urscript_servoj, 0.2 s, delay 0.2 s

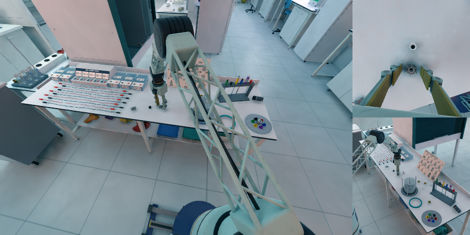R joints -32 66 73 0 41 60, 841 507 29, 0 0 -100, -47 -88 0, 69. Torso joints 241. Base. Camera 55 223 865, 62 11 -78, 18 -98 0
servoj([-0.5577, 1.1555, 1.2656, 0.0027, 0.7218, 1.0481])
rq_move(156)
set_torso([0.241])
set_base([0.000, 0.000, 0.0000])

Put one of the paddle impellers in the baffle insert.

servoj([-0.5606, 1.1558, 1.2620, -0.0095, 0.7283, 1.0602])
rq_move(212)
set_base([0.000, 0.000, 0.0002])
